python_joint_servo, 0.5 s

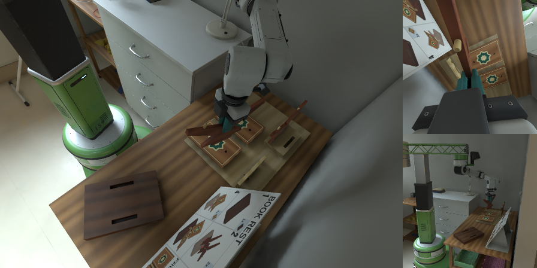R joints -62 79 104 122 -72 -84 59, 659 -1 271, 1 0 -100, -85 53 -1, 12. Torso joints 591. Base. Camera 728 -381 776, -19 52 -83, 88 47 9
arm.servo_j([-1.082, 1.372, 1.819, 2.132, -1.265, -1.465, 1.035])
arm.gripper.move(0.012)
torso.move(0.591)
base.move(0.000, 0.000, 0.000)

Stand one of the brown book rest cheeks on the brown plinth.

arm.servo_j([-0.846, 1.283, 1.852, 2.352, -1.172, -1.577, 0.670])
arm.gripper.move(0.000)
torso.move(0.592)
